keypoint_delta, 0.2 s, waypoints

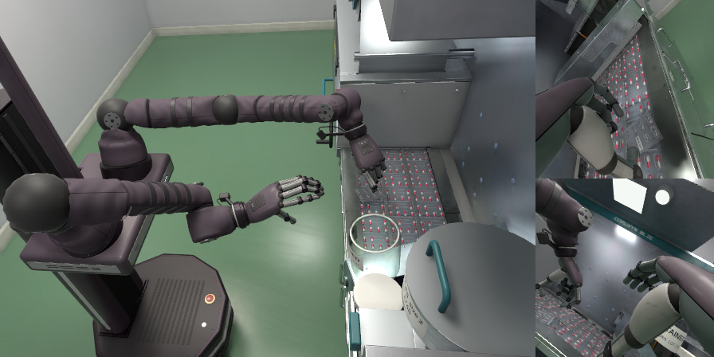R 27 716 635, 82 53 20, 51 -85 13, 111, tips 15 -21 139, 21 105 141, 4 105 141, -13 105 136, -28 107 120. L 224 826 805, 24 97 6, -25 0 97, 31, tips 15 -9 124, 15 -75 124, 6 -35 80, -9 -32 70, -22 -32 63. Camera 1822, -6 70 71, 100 9 0

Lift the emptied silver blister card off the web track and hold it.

R500500500497504500502496501t500500500i500500500m500500500r500500500l500500500 L507513497500500504502500496t500500500i500500500m500500500r500500500l500500500
